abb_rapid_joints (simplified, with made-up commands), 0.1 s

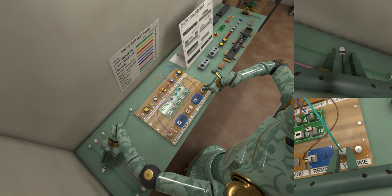R joints 84 59 -76 132 80 -95 92, 511 -212 66, 50 9 -86, 16 -99 -1, 17. L joints 89 40 -88 48 84 -132 -15, 582 579 44, -29 80 -53, 94 33 -2, 35. Torso joints 197. Base. Camera 357 392 869, 40 -28 -87, -66 -75 -6
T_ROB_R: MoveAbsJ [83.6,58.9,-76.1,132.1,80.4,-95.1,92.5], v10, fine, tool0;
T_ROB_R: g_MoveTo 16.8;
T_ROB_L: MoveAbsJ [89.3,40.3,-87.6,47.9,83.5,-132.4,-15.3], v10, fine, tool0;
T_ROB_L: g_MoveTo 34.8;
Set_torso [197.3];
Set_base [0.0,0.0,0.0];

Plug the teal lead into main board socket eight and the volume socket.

T_ROB_R: g_MoveTo 0.0;
T_ROB_L: MoveAbsJ [89.2,40.5,-87.5,48.2,83.4,-132.0,-15.4], v20, fine, tool0;
Set_base [0.0,0.1,0.0];
